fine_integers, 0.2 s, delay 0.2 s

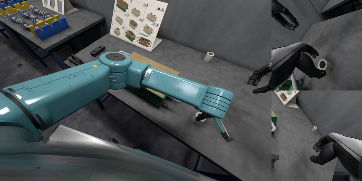R 480 -330 203, 0 0 -100, 100 0 0, 24, tips 15 27 124, 24 67 125, 6 66 125. L 375 -209 85, 1 0 -100, -74 68 0, 59, tips 15 -10 124, 24 -84 125, 6 -84 125. Base. Camera 126 21 526, 52 17 -84, 30 -95 0
48019,-32990,20319,-22248,-22164,-77,2396,1499,2732,12431,2360,6657,12531,604,6599,12526,37452,-20919,8528,-12595,28721,-11,5901,1511,-1004,12423,2355,-8370,12508,625,-8439,12492,0,0,0

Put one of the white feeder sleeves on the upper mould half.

48009,-32974,20316,-22247,-22162,-82,2387,1523,2757,12489,2363,6661,12529,642,6590,12491,37483,-20925,7989,-12579,28713,-101,5888,1512,-931,12422,2360,-8342,12508,629,-8421,12489,-7,-13,0
